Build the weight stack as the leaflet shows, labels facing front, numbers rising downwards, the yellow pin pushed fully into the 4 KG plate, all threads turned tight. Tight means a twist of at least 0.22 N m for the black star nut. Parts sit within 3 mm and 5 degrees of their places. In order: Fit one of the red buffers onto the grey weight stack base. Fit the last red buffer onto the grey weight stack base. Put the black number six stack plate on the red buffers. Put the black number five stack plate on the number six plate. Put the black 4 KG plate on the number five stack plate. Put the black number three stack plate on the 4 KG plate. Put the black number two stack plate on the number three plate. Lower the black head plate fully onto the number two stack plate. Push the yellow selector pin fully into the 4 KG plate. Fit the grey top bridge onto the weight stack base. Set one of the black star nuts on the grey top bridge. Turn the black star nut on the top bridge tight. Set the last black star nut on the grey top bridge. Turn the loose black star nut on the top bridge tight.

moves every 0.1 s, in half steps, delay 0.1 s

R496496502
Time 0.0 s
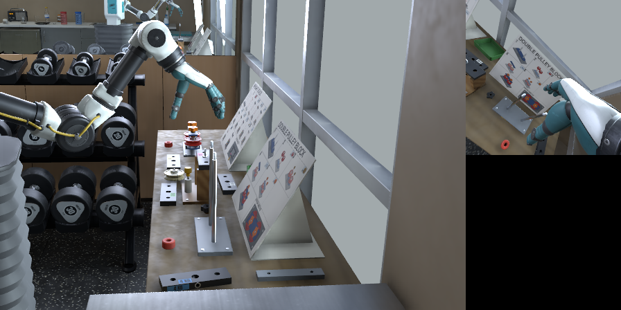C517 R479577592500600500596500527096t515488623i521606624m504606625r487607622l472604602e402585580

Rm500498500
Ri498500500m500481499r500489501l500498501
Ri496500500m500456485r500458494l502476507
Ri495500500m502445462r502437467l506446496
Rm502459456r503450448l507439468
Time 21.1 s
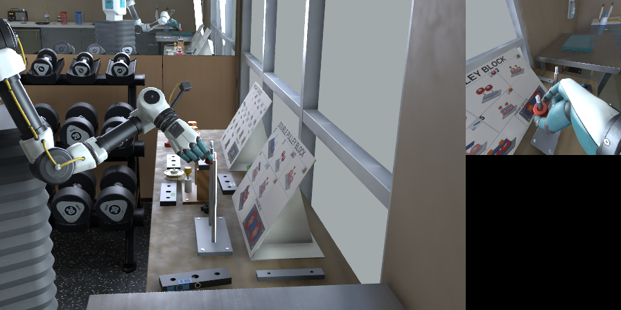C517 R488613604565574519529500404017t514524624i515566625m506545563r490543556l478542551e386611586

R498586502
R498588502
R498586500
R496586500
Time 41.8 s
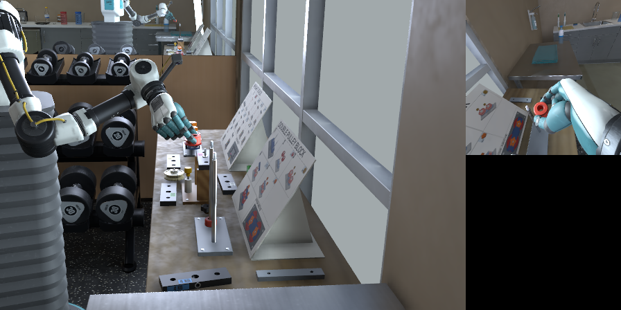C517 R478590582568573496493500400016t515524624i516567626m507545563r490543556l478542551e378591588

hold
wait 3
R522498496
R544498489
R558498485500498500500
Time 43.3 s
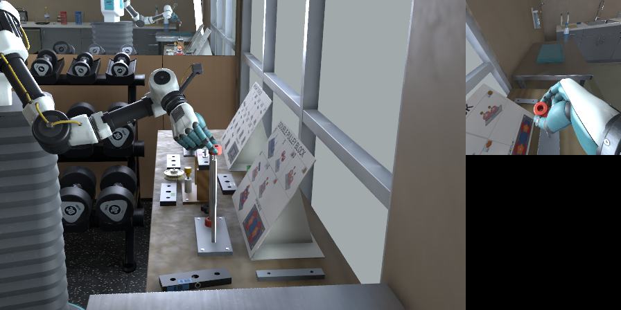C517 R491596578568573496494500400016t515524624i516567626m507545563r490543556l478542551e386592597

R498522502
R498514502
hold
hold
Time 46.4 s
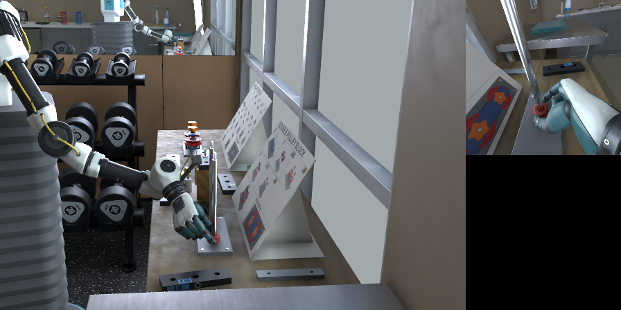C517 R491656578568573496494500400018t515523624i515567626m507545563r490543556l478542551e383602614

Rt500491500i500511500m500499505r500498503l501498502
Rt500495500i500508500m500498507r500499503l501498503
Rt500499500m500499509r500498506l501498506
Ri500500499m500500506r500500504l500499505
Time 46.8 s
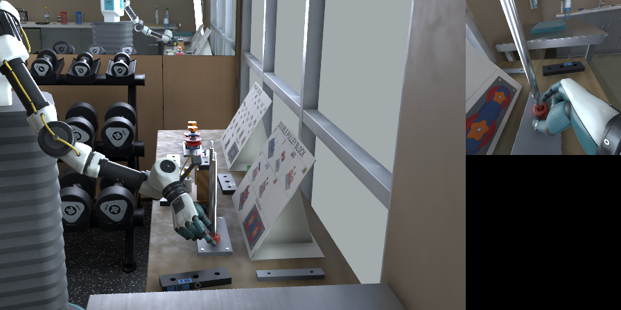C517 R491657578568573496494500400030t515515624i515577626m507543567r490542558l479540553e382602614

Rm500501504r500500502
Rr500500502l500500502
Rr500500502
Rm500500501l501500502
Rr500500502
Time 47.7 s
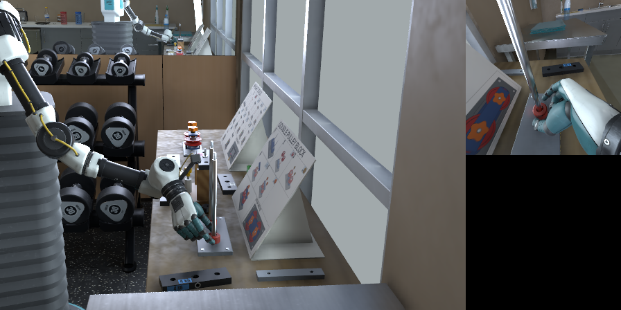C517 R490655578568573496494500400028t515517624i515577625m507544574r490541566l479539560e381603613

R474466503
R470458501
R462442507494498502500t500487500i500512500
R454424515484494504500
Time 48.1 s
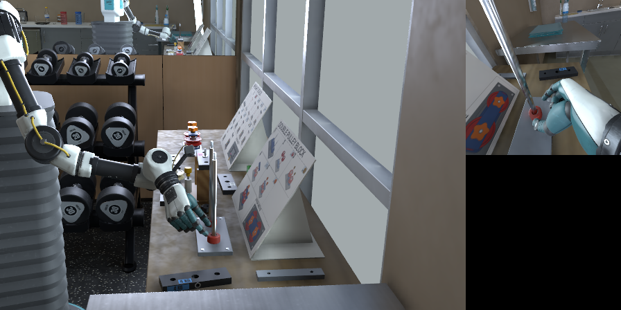C517 R485649579568573496494500400029t515517624i515577625m507544574r490540566l479539560e375604608

R445408527474490507500t500490500
R443400533468488507500
R443396539466486507500
R445398543468484505500
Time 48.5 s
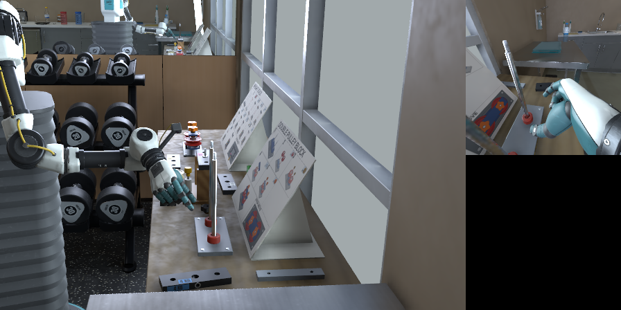C517 R475632583566574488501483401047t515504624i515589625m507544574r490540566l479539560e365606602

R445400545470482505500
R443402545472480505500
R447412541474482503500
R455428533480486502500
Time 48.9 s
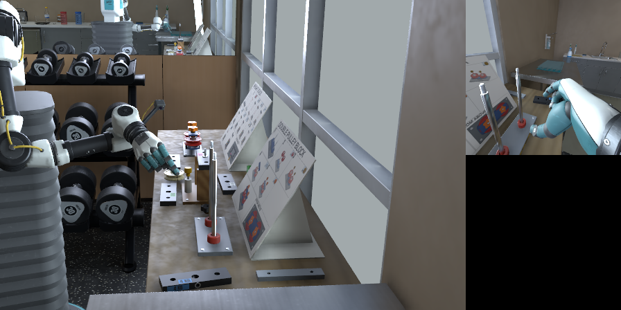C517 R464613591565574481513465407047t515504624i515589625m507544574r490540566l479539560e357606598

R470452523486492502500
R486476514
hold
hold
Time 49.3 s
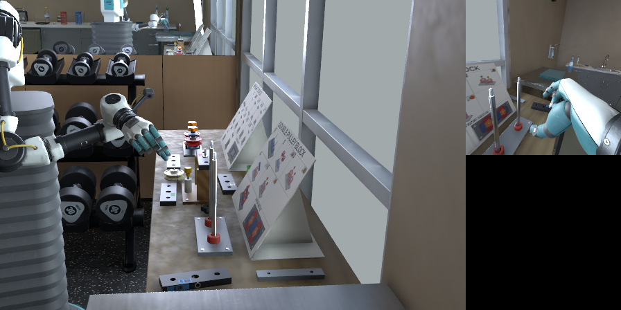C517 R459606594565573479518458411047t515504624i515589625m507544574r490540566l479539560e353607597

R500496502
B500500501
B504503510
R500498502 B511507526
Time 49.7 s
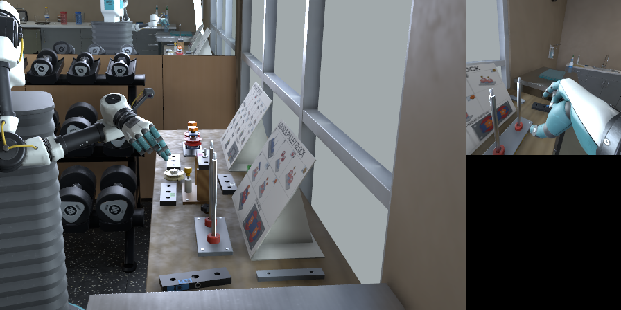C517 R459605595565573479518458411047t515504624i515589625m507544574r490540566l479539560e353607597

B519512545
B524515558
B526518564
B525517561
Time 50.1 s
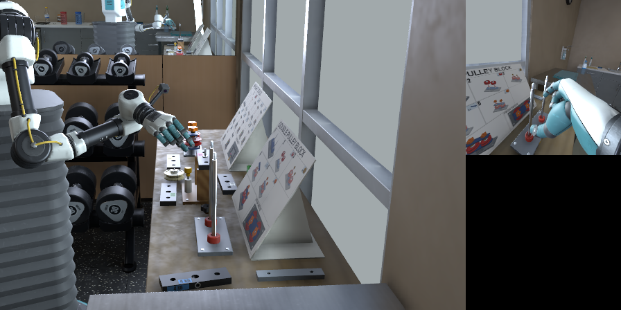C517 R474606621567573488530458414047t515504624i515589625m507544574r490540566l479539560e367607608

B521514553
B515510539
B507505519
hold
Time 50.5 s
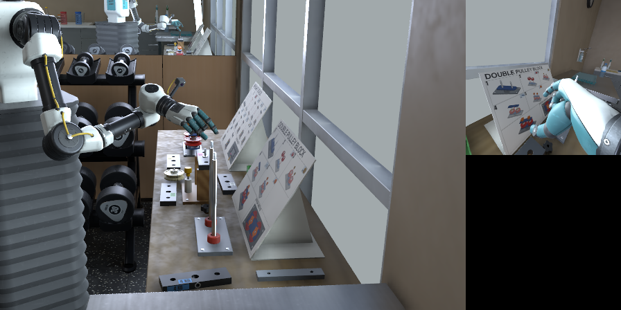C517 R486606651568573496541458419047t515504624i515589625m507544574r490540566l479539560e382607624

R496496496500498500500
hold
hold
hold
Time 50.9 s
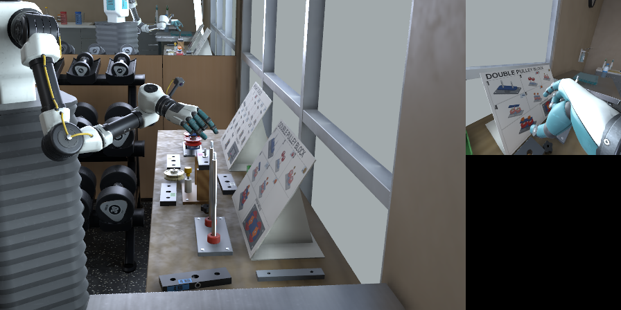C517 R485605650568573497542458420047t515504624i515589625m507544574r490540566l479539560e383606624

hold
hold
hold
R498486504496500508500t500504500i500496500
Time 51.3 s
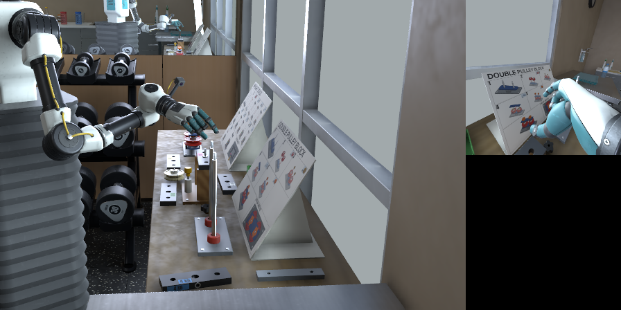C517 R485605650568573497542458420047t515504624i515589625m507544574r490540566l479539560e383607624

R498474510492498518500t500505500i500493500l500500499
R496462520487494528500t500504500i500497500
R491462528485490532500t500506500i500494500m500500499r500500499
R487462536483486536500t500501500i500501500m499500500r500501500
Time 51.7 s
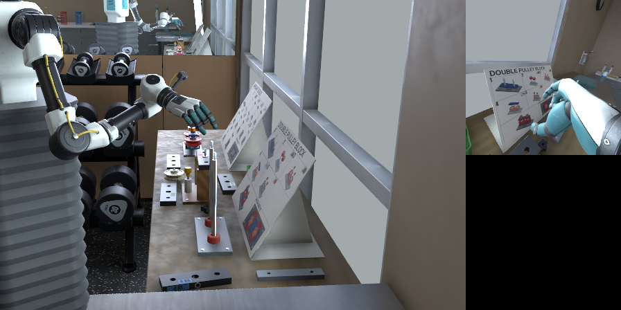C517 R485601652559581494549459423040t515509624i515584625m507544574r490540566l479539559e386607627

R485468540483484536500t500499500r500500501l500500501
R487474548483480534500m500500501r500500501
R491482554483478532500
R497490560483476530500
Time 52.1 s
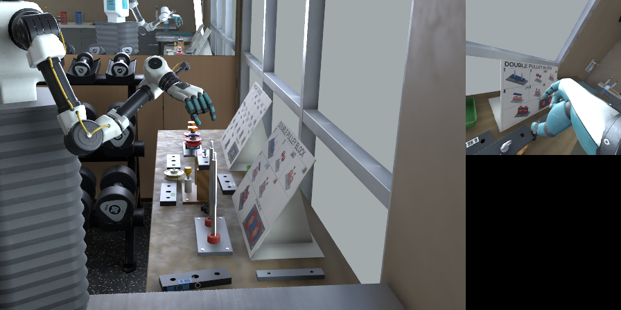C517 R482596660540591491566464434040t515509624i515584625m506544574r490540567l479539560e393608639

R503498564481474528500
R509506568479474528500
R517514572477474526500
R525522574476474524500
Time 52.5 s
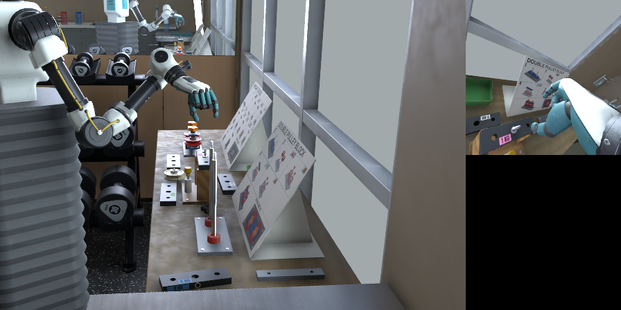C517 R482597672524596484582471450040t515509624i515584625m506544575r490540567l479539560e396608657

R529530573474474519500
R531540571472476517500
R533546569472476517500
R533554565470476515500
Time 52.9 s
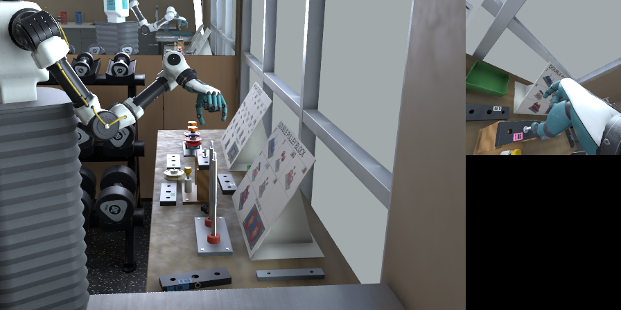C517 R488604685515594470592476470040t515509624i515584625m506544575r490540567l479539560e398606674

R533558561470476515500
R529568557470476515500
R527574551470476513500
R523586540470474513500
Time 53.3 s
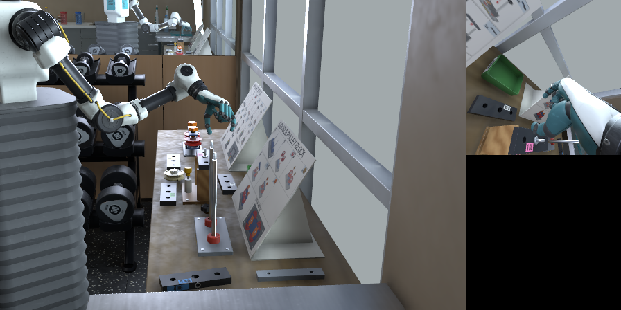C517 R494616696510588453598483489040t515509624i515584625m506544575r490540567l479539560e399602684

R519594532472476515500
R514604522474476515500
R510608512476478516500
R502596500480482514500
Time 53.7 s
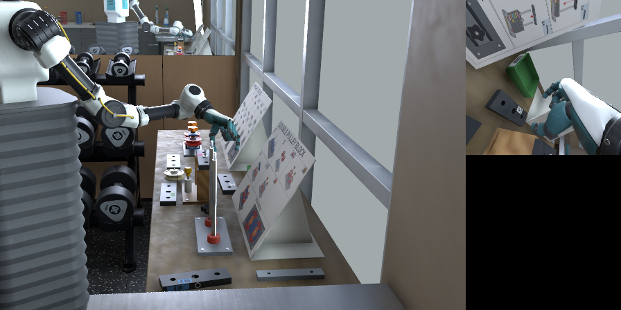C517 R498635701510578438599493508040t515509624i515585625m506544575r490540567l479539560e400599688

R498574492488488510500
R498540494494494504500
R498514496
hold
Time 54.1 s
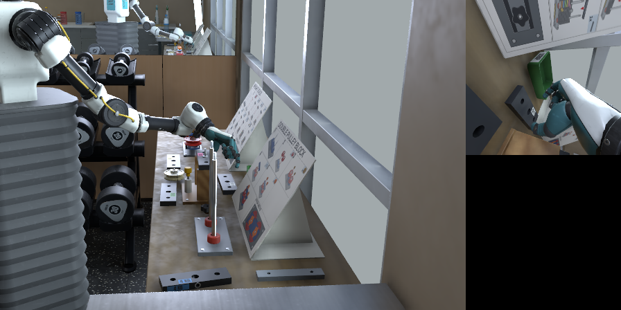C517 R499647700510573432599500515040t515509624i515585625m506544575r490540567l479539560e402598689

hold
hold
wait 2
R498514490
R500530480
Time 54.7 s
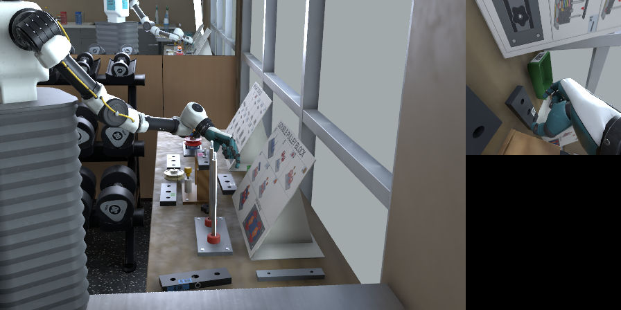C517 R499648700510573432599500515040t515509624i515585625m506544575r490540567l479539560e402598689

R501542472
R503538474502500500500
R500534476
R500528480
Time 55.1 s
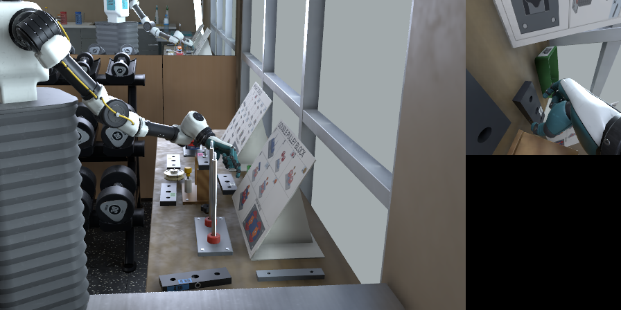C517 R499656695510573433599500515040t515509624i515585625m506544575r490540567l479539560e403598686

R500520486
R500516488
hold
hold
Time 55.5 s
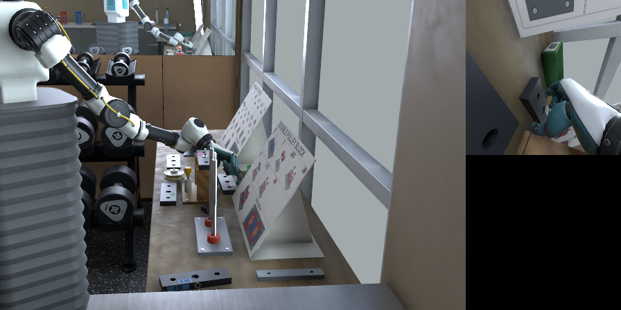C517 R500660693510573433599500515040t515509624i515584625m506544575r490540567l479539560e404598685

hold
Rt501506500i500494500
hold
Ri500494500
Rt501504500i500495500
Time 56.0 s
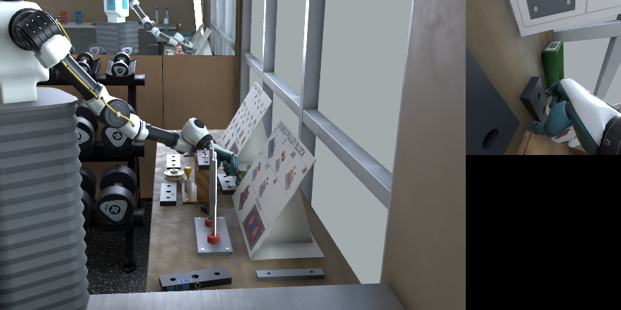C517 R500660692510574433599500515034t515513624i515580625m506544575r490540567l479539560e405598685

Ri500496500
Rt501504500i500496500
Rt501504500i500496500
Rt501500500i500501500
Rt501511499i501490499m500500498r500500498l500500499
Rt502523495i502478495m500500497r500500497l501500497
Rt503532492i504470491m500500497r500500497
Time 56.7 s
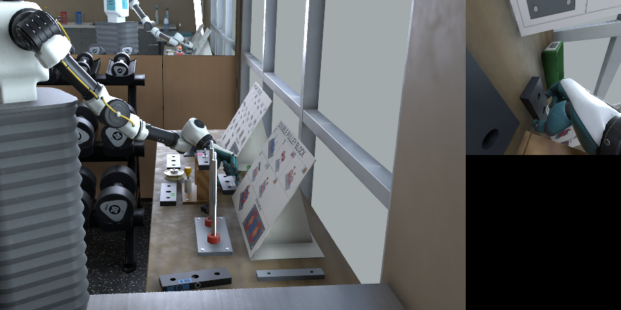C517 R500660692510574433599500515028t515516624i515575625m506544574r490540566l478539559e405598685

Rm500500497r500500497l501501497
Rt503532491i504470490m500500497r500500497l501500497
Rm500500497r500500497l500500498
Rm500500497r500500497l500500498
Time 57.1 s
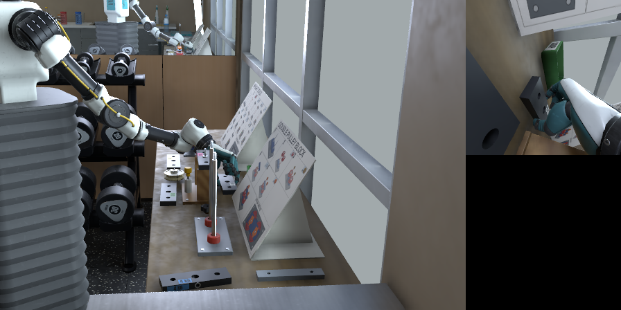C517 R500660692510574433599500515025t514518624i515573625m506544570r490540562l479539555e405598685

R498496500
Rt503528493i504473493m500500497r500501497l500501498
R498494500t504531491i505470491m500500497l500501498
R498484500m500500497r500501498l500501498
R498472500m500501498r500501498
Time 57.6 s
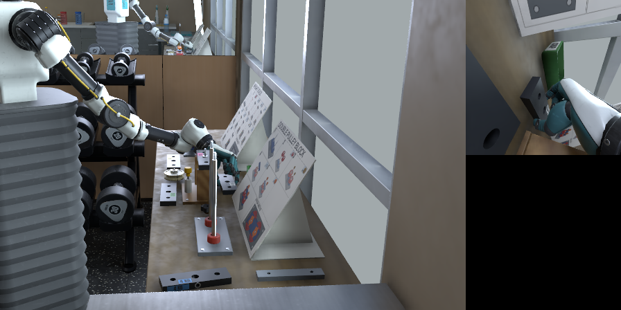C517 R500660692510574433599500515025t514518624i514573625m506544565r490541558l479540552e404598685

R498456500m500501498l500501499
R500438502500498498500t499531491r499501499
R504416506508496498500
R510402506516492498500
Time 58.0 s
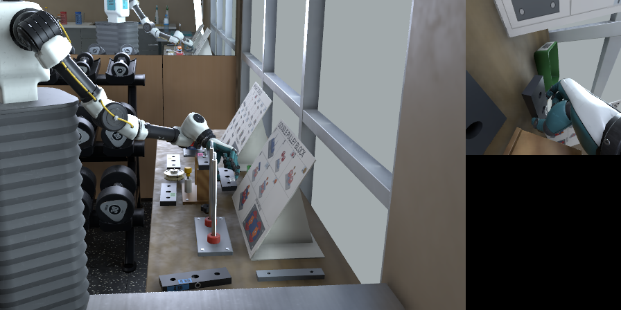C517 R500654692511574433599500516026t518518624i515573625m506545563r490542556l478541551e402600683

R516392496520486496500
R514390482518478494500
R509384466512472494500t497531491r500501499
R503378452506470492500
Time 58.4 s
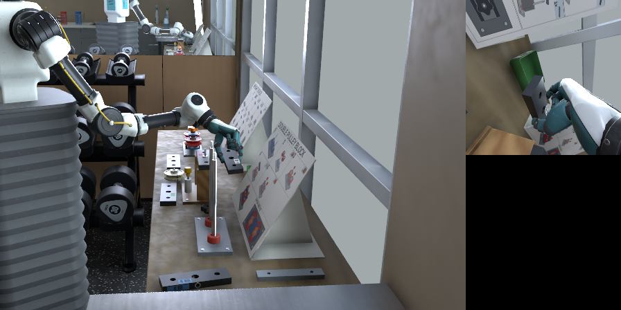C517 R503636691519581445596496526026t518518624i515573625m506545563r490542556l478541551e400604677

R493378442498466492500
R485384436492462494500
R475396438486460496500
R471404443484462498500
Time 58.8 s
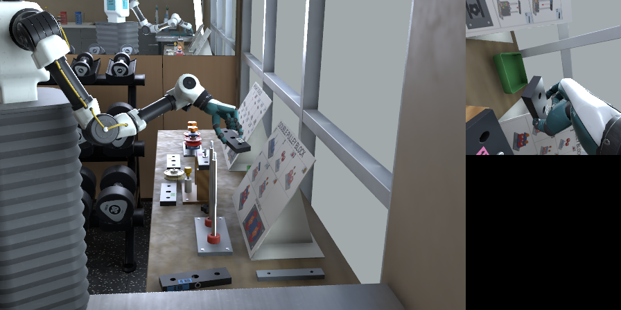C517 R503616679534579450587493548026t516518624i515573625m506545563r490543556l478542551e400607661

R463420457484462500500
R459430473486462502500
R458448489490466504500
R466460499494474506500
